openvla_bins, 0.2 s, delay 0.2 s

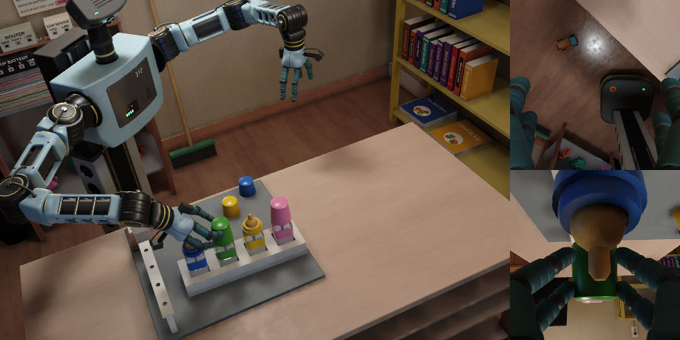R -110 155 1295, 71 30 63, -39 -58 72, 33, tips 19 -24 131, 19 25 131, -19 27 131, -19 -27 132. L 131 -263 1613, 11 76 64, -45 62 -64, 112, tips 19 66 131, 19 -66 131, -19 -66 131, -19 66 131. Base. Camera 1107, -11 -76 -64

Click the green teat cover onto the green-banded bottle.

128 128 127 128 128 128 134 128 123 128 128 133 128 128 135 130 128 121 130 128 128 128 128 128 128 255 128 128 128 128 128 128 128 128 128 128 128 128 128 128 128
